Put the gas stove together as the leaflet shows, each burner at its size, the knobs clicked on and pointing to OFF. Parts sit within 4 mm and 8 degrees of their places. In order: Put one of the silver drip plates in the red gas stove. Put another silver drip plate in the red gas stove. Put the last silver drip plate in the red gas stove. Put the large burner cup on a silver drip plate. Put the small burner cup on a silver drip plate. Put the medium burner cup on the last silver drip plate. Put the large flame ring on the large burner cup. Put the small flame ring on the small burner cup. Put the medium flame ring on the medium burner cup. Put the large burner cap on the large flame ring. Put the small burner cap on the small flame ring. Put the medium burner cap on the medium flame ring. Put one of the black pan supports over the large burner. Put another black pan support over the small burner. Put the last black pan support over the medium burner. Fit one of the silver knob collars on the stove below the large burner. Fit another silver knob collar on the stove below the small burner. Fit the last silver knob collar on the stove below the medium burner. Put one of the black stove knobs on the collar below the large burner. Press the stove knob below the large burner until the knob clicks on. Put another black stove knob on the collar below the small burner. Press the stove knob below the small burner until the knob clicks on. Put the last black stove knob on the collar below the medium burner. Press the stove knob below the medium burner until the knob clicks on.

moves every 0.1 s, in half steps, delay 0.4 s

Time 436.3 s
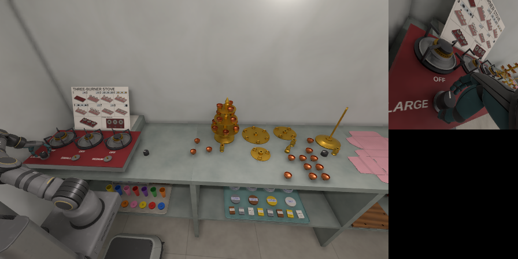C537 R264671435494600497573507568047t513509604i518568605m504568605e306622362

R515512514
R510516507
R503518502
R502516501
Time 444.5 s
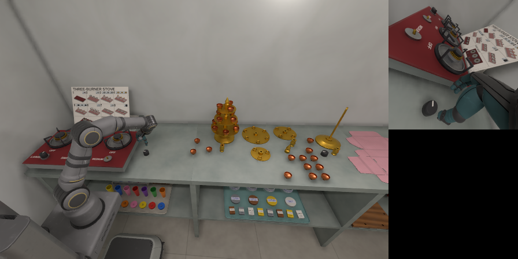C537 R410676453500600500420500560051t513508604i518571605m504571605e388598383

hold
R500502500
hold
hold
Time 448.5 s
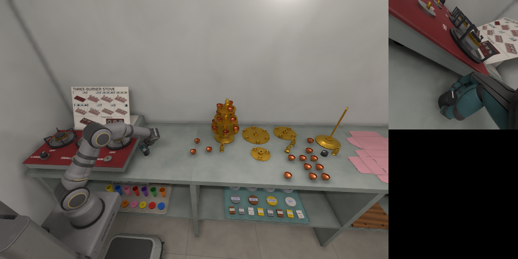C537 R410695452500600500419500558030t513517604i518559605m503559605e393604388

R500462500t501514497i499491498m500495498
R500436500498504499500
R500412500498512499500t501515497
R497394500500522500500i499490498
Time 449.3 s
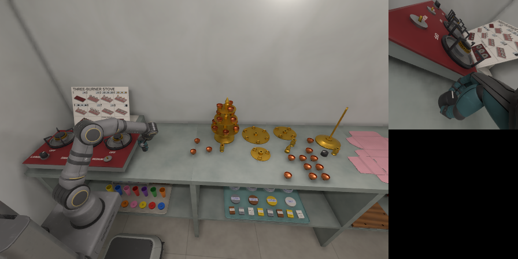C537 R410682452500600499421501562029t513517605i518559605m503559605e385601389

R441434488500540500500
R428450485499540502500
R419464483499542502500
R413476481500542500500
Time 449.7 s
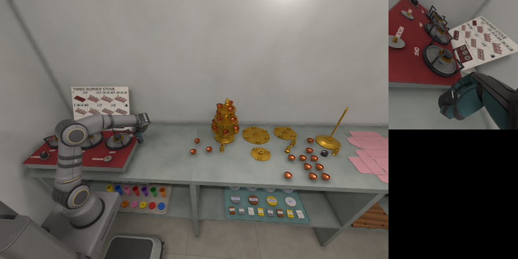C537 R406664451500600500437501578029t513518604i518559605m503559605e378592379

R410486479500542500500
R409494480500540500500
R409498480502540501500
R409500480502542501500
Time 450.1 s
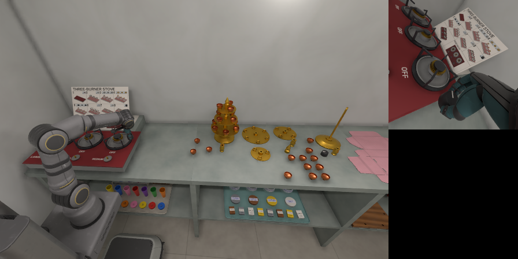C537 R393656448500600499459501591029t513517604i518559605m504559605e370586364

R410500479499542502500
R409500480499542502500
R409500480499542502500
R409500480499542502500
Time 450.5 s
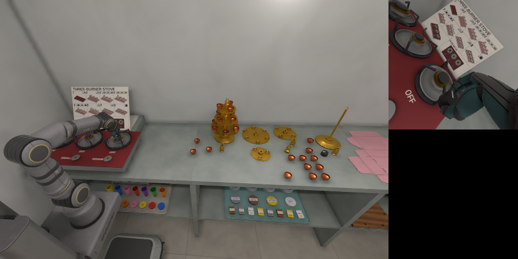C537 R376654445500600500483500599029t513517604i518559605m504559605e364585348

R409500480499542502500
R411500482500542500500
R409500480502542501500
R409500480502542501500
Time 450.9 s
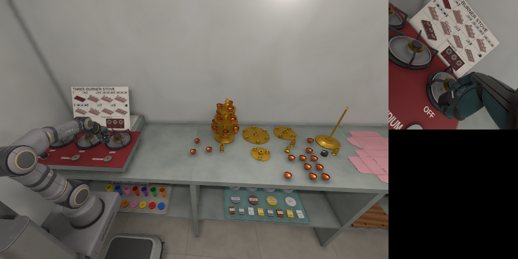C537 R360654441500600500509500600029t513517604i518559605m504559605e358587340

R407502479499542502500
R409504480499542502500
R406512481499540502500e466506524
R405520480499536502500e472504534
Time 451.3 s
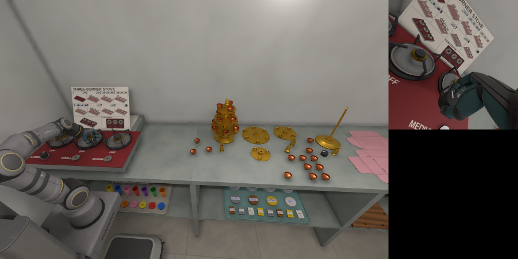C537 R343654437500600500534500594029t513517604i518559605m504559605e349589336

R411532482500528500500e474504538
R427546484502520501500e473506535
R447554487500512503500e474508528
R470550492500506503500e480506520
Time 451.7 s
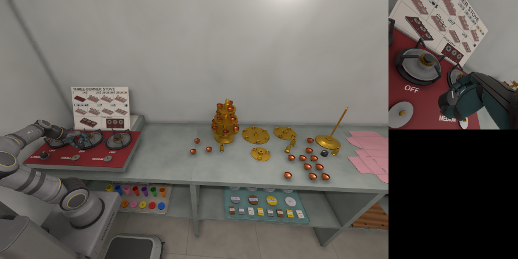C537 R326656433500600500557500582029t513517604i518559605m504559605e341591338

R487538497e488504516
R497524500e495502509
R502512501e498502506
Re499500502
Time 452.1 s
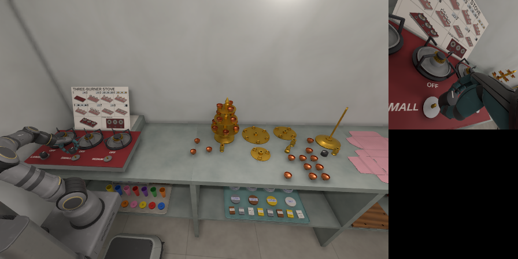C537 R314664430500600500567500574029t513517604i518559605m504559605e336592344

hold
hold
hold
hold
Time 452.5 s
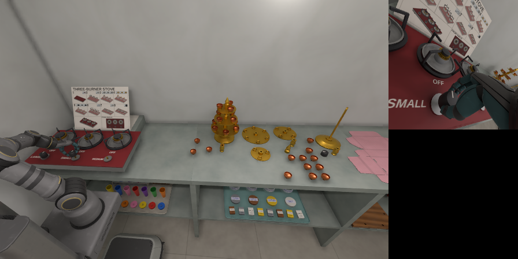C537 R313668430500600500567500574029t513517604i518559605m504559605e334593345

Rt502518496i499488497
hold
R504500501
hold
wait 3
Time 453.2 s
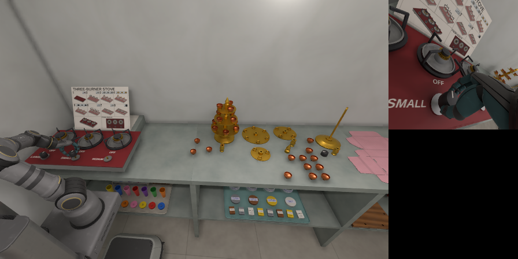C537 R313668430500600500567500574029t513517604i518559605m504559605e334593345

R503502502
R504504505503498500500
R504508505
R503510502
R503512502
R502512501
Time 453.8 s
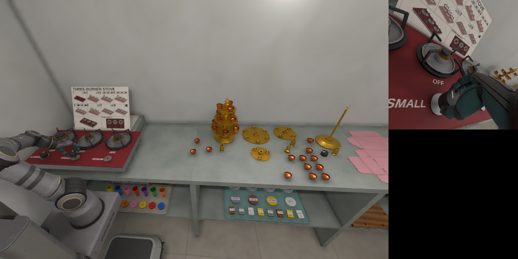C537 R313669430500600500567500574029t513517604i518559605m504559605e335593345

R502512501e500500507
R504512501e503498510
R503510502e503498510
R503508502e499500504
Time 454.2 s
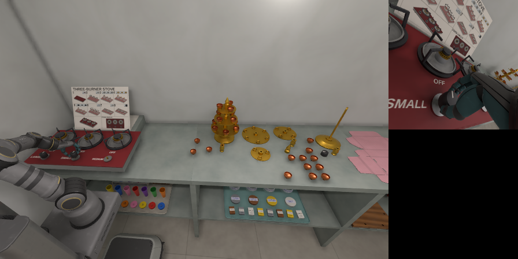C537 R313671430500600502566499575029t514517604i518559605m504559605e333593345

hold
hold
hold
R504502501t501515497i499491498m500496499
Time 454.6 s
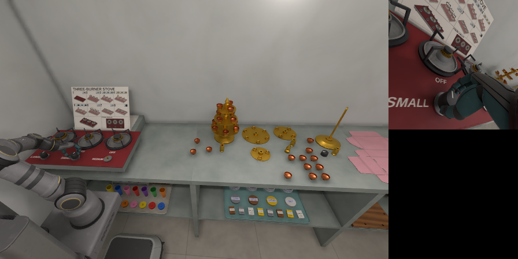C537 R313673430500600502566499575029t514517604i518559605m504559605e333593346

Rt500506499i499497499m500498500
Rt500499500i500501500m500501500
R503500502t500499500i500501500
R502498501t500499500i500502500m500502500
R502496501t500498500i500502500m500503500
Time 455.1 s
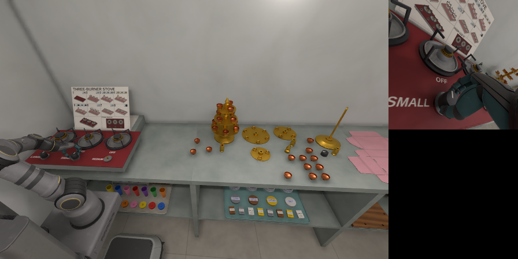C537 R313673430500600502566499575029t514517605i518559605m504559605e333593347

R502490501t500496500i500506500m500506500
R503480502t499493500i500508500m500509500
R505468504t499495500i500507500
R508460506
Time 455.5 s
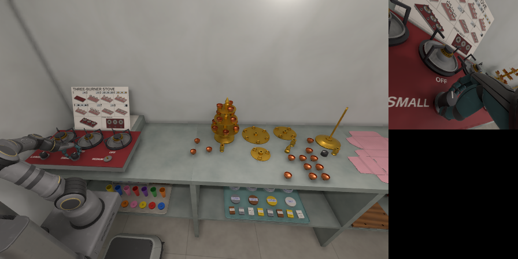C537 R313673430500600502566499575033t514514605i518561605m504560605e333593347

R518466516t499500500
R524480524
R526496528
R523508523
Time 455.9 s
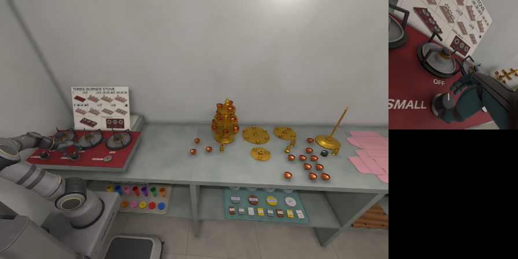C537 R314669431500600502566499575047t513509605i518568605m504569605e335592346

R515514514
R508518506
R503518502
R502516501
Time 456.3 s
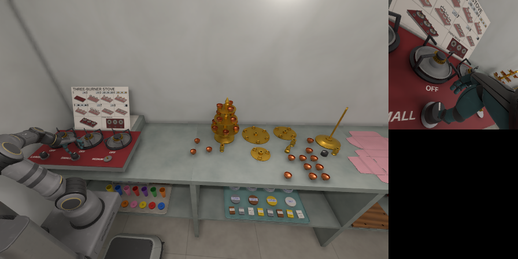C537 R317666435500600501566499575047t513509605i518569605m504569605e337591348

R502518501
R502522501
R502524501
R500526500
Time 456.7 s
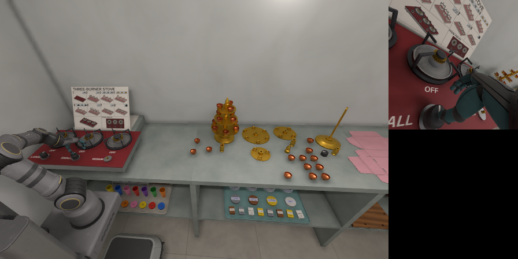C537 R318668436500600501566499575048t512509605i518569605m504569605e336592349

hold
Rt501503500
R501518498
R501510498t501504501
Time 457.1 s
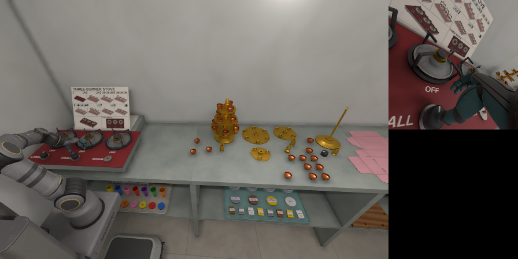C537 R318669436498600501566501575049t512507604i518569605m504569605e335592349

R501502498
R500494500
R500490500
R502486501
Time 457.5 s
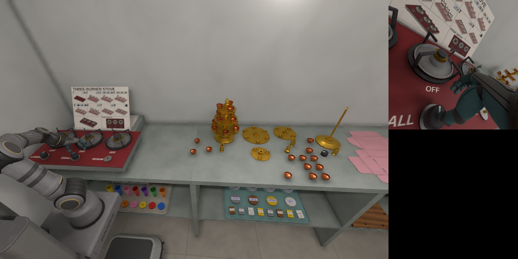C537 R318669436497600500566502575049t512508604i518569605m504569605e336592350

Rt500499500
hold
R502498501
hold
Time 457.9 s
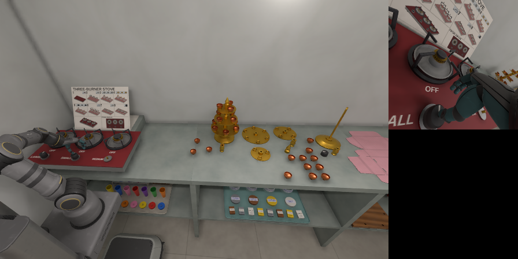C537 R318668436499600501566500575046t513511605i518569605m504569605e336592349

hold
R504490501e514494505
R509478505500498500500
R521466509499490502500
R537460514500480500500
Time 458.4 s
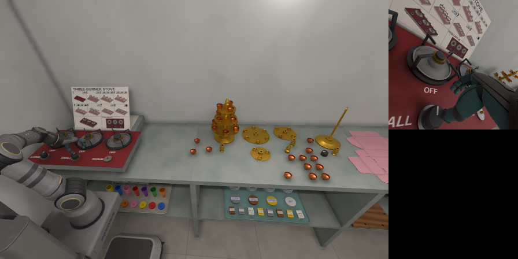C537 R318667436500600502566499575047t513510605i518569605m504569605e336592348

R552464517500472500500
R563470520498466499500
R566476523498462499500
R567476524500460500500
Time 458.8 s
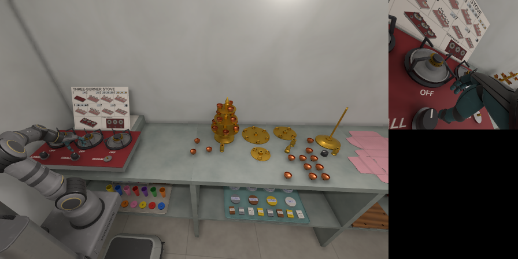C537 R320663436500600502564499577047t513510605i518569605m504569605e340590349

R570476524500460500500
R570478524500460500500
R570482524500460500500
R567484524500462500500
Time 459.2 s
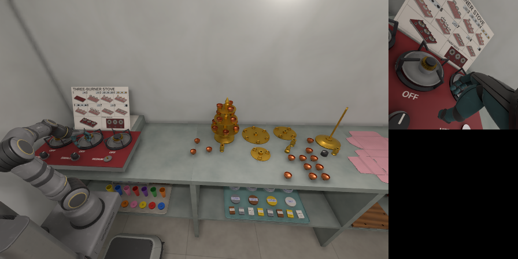C537 R330657440500600501546500589047t513510605i518569605m504569605e350587347

R566486523500466500500
R560488521501472498500
R549490518501482498500
R539492515500490500500
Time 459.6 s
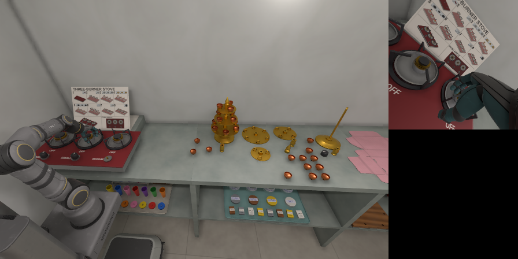C537 R342654444499600500522500598047t513510605i518569605m504569605e354587343

R527494511
R516496505
hold
R504500501
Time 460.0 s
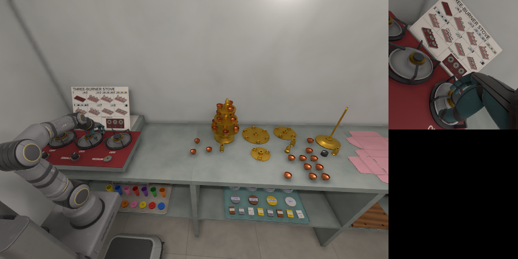C537 R352652447499600501507499600047t513510605i518569605m504569605e358586345

hold
hold
hold
hold
